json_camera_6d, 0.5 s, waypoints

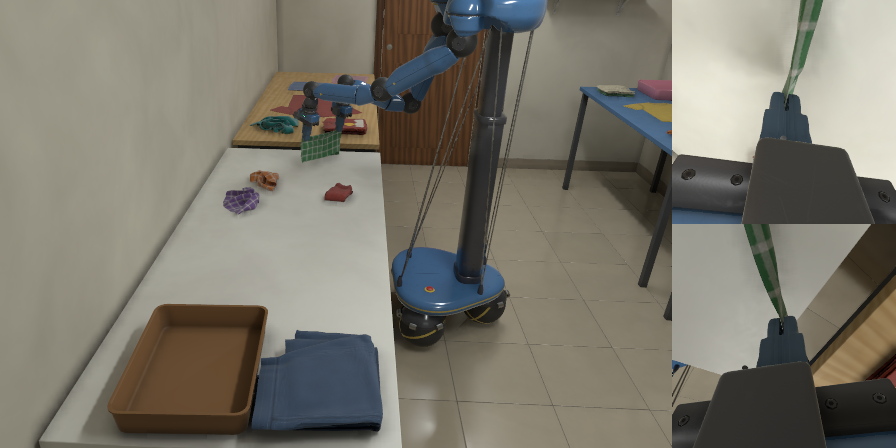R 14 -451 2669, -13 82 56, -67 -49 56, 2. L -135 -389 2542, -14 82 56, 67 49 -55, 2. Base. Camera 950, 2 -89 -45
{"right": {"position": [0.014, -0.451, 2.669], "rotation": [-0.728, 0.302, -0.616, -0.673, -0.487, 0.556], "gripper": 0.002}, "left": {"position": [-0.135, -0.389, 2.542], "rotation": [0.726, -0.298, 0.619, 0.673, 0.492, -0.552], "gripper": 0.002}, "base": [0.000, 0.000, 0.000]}

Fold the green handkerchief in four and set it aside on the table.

{"right": {"position": [0.015, -0.449, 2.669], "rotation": [-0.724, 0.305, -0.619, -0.678, -0.484, 0.553], "gripper": 0.001}, "left": {"position": [-0.133, -0.387, 2.542], "rotation": [0.719, -0.305, 0.624, 0.682, 0.484, -0.548], "gripper": 0.004}, "base": [0.000, 0.000, 0.000]}
